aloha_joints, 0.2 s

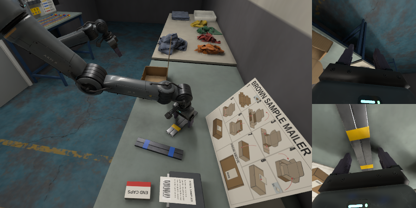R joints 28 8 31 54 -2 -74 -46, 573 -470 797, 20 5 -98, -26 96 0, 80. L joints -2 3 -7 112 1 -87 6, 486 215 917, 38 0 -93, 0 100 0, 60. Torso joints 517. Base. Camera 190 -833 1394, 37 62 -69, 86 -51 0
[-0.034, 0.050, -0.117, 1.949, 0.025, -1.527, 0.099, 0.64, 0.494, 0.137, 0.548, 0.947, -0.027, -1.296, -0.799, 0.85, 0.517, 0.000, 0.000, 0.000]

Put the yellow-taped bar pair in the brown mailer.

[-0.034, 0.050, -0.117, 1.949, 0.025, -1.527, 0.099, 0.64, 0.494, 0.137, 0.548, 0.948, -0.027, -1.297, -0.798, 0.42, 0.517, 0.000, 0.000, 0.000]
